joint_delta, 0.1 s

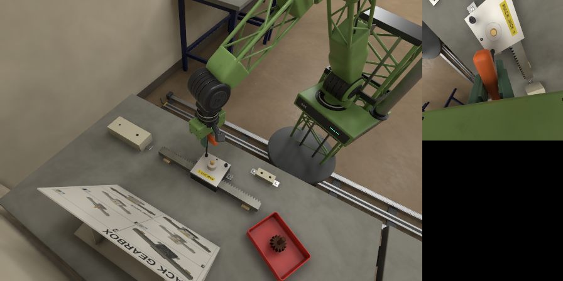R joints 1 32 98 1 50 80, 847 -5 127, 0 1 -100, 99 15 0, 17. Torso joints 537. Base. Camera 1103 368 763, -35 -48 -81, -84 55 4

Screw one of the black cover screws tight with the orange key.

R500494494500512478483 B500500500
